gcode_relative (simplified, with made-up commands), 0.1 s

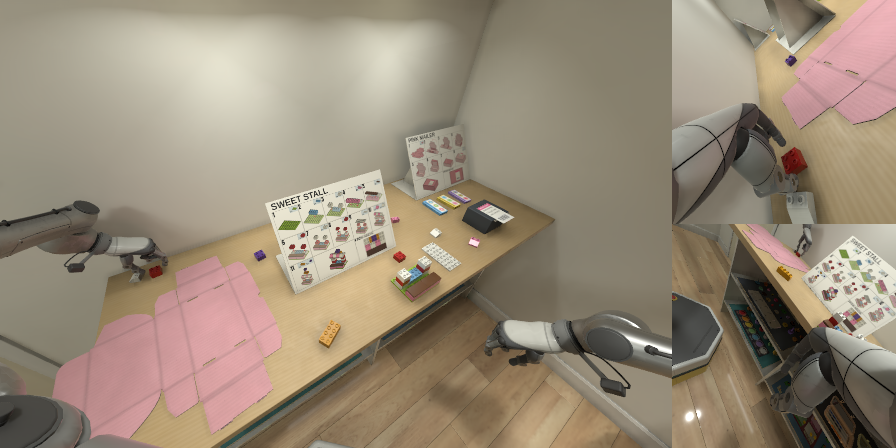R 434 -364 9, 0 -1 -100, 30 95 -1, 22, tips 14 24 134, 17 77 136, 7 47 80, -11 43 71. L 531 706 33, 7 6 -100, -70 72 0, 30, tips 13 -19 134, 17 -83 135, 6 -47 80, -11 -43 71. Base. Head 9 40. Camera 138 15 642, 76 12 -64, 16 -99 0

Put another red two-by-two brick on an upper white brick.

T1 G91 G1 X0.0 Y0.0 Z0.0 A0.0 B0.0 C0.0 S21.8
T2 G91 G1 X0.6 Y-0.4 Z-2.3 A0.0 B0.0 C0.0 S29.5
